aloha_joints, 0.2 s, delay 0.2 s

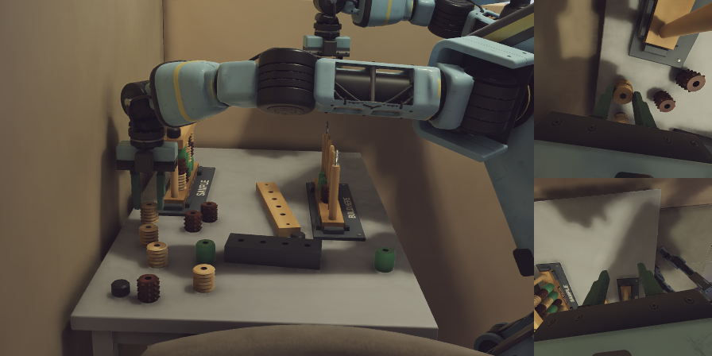R joints 138 3 -100 55 -70 93 -89, 606 -20 221, 0 1 -100, -65 -76 -1, 50. L joints -49 128 57 51 111 -76 -54, 593 554 51, 0 0 -100, -75 -66 0, 34. Torso joints 367. Base. Camera -374 1301 504, 63 -71 -31, -74 -67 3
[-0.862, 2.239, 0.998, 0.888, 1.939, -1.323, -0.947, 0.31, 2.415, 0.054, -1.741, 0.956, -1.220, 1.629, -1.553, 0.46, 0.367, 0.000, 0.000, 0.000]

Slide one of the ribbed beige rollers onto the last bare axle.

[-0.632, 2.114, 0.960, 1.234, 1.857, -1.412, -0.734, 0.20, 2.415, 0.054, -1.741, 0.957, -1.220, 1.629, -1.553, 0.46, 0.367, 0.000, 0.000, 0.000]
